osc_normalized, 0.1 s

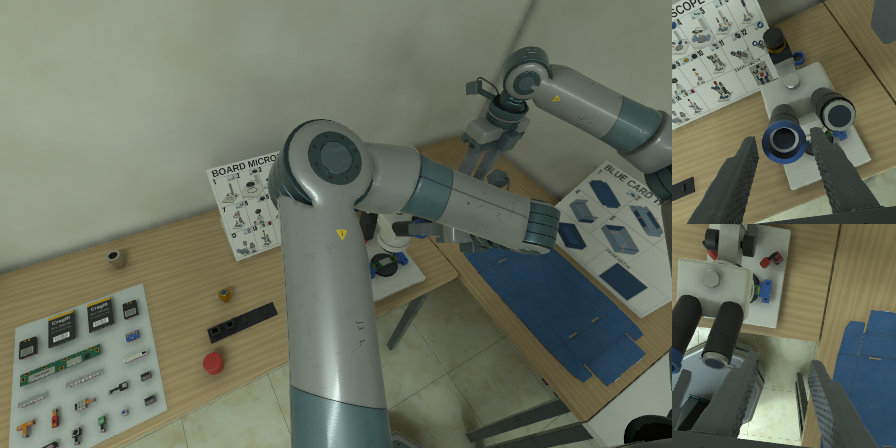R 637 -226 400, 0 0 -100, 19 -98 0, 50. L 564 -91 351, 64 12 -76, -2 -99 -17, 53. Base. Camera 190 273 909, 59 -24 -77, -28 -96 8

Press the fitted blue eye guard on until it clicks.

[0.000, 0.000, 0.000, 0.000, 0.000, 0.000, 0.23, 0.000, 0.000, 0.000, 0.000, 0.000, 0.000, 0.18, 0.000, 0.000, 0.000]
